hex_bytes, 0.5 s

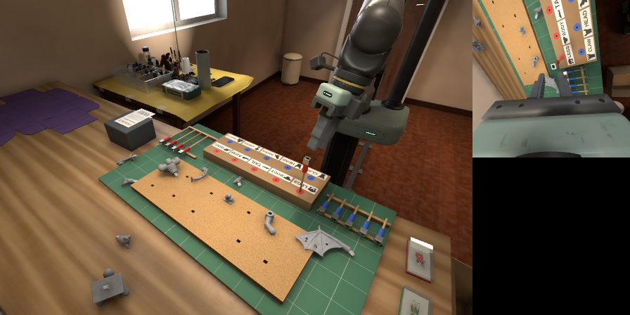R 176 299 436, -28 95 -14, 75 31 58, 25. Base. Camera 491, 0 61 79, 100 0 0

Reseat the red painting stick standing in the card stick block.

7FC7E283D5439D2560C4D800800800
